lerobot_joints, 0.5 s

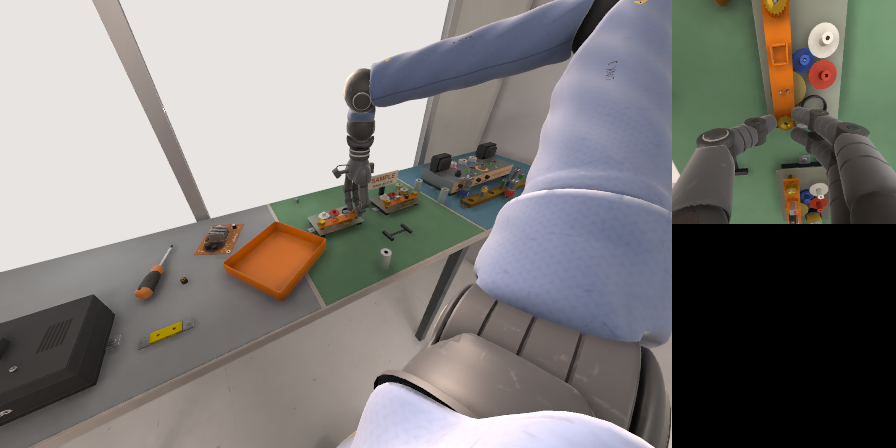R joints -16 121 15 121 -71 23 154, 568 -536 65, -1 -1 -100, 94 -35 0, 18, tips 0 -21 177, 15 19 178, -15 20 178. Torso joints 507. Base. Head -40 37. Camera 120 -64 486, 61 -51 -61, -65 -76 0
{"j1.pos": -16.4, "j2.pos": 121.3, "j3.pos": 14.5, "j4.pos": 120.9, "j5.pos": -70.8, "j6.pos": 22.6, "j7.pos": 153.9, "grip.pos": 12, "thumb_x.pos": 0.0, "thumb_y.pos": -21.1, "thumb_z.pos": 177.0, "index_x.pos": 15.2, "index_y.pos": 18.8, "index_z.pos": 177.6, "middle_x.pos": -15.2, "middle_y.pos": 20.3, "middle_z.pos": 178.0, "t1.pos": 506.6, "forward.pos": 0.0, "left.pos": 0.0, "turn_left.pos": 0.0, "pan.pos": -40.3, "tilt.pos": 36.9}

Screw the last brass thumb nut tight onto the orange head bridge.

{"j1.pos": -14.6, "j2.pos": 123.3, "j3.pos": 10.9, "j4.pos": 121.3, "j5.pos": -67.5, "j6.pos": 23.2, "j7.pos": 101.3, "grip.pos": 12, "thumb_x.pos": 0.0, "thumb_y.pos": -21.2, "thumb_z.pos": 177.0, "index_x.pos": 15.2, "index_y.pos": 19.3, "index_z.pos": 177.6, "middle_x.pos": -15.2, "middle_y.pos": 20.0, "middle_z.pos": 178.0, "t1.pos": 506.6, "forward.pos": -0.1, "left.pos": 0.0, "turn_left.pos": 0.0, "pan.pos": -40.3, "tilt.pos": 36.9}
